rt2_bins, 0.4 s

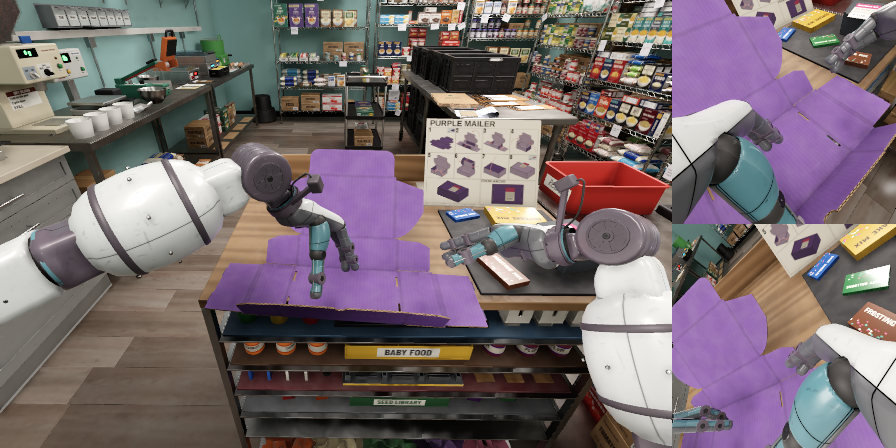R 749 -228 126, 7 91 -40, 86 -26 -43, 119, tips 22 -14 152, 29 130 154, 6 131 154. L 728 2 89, -38 -21 -90, -84 47 25, 119, tips 22 14 152, 30 -130 154, 6 -130 155. Base. Head 0 31. Camera 226 0 514, 85 0 -52, 0 -100 0

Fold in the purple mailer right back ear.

0 190 109 104 141 136 154 0 128 128 128 128 128 128 128 128 128 113 124 118 132 140 169 1 128 128 128 128 128 128 128 128 128 128 128 128 128 128
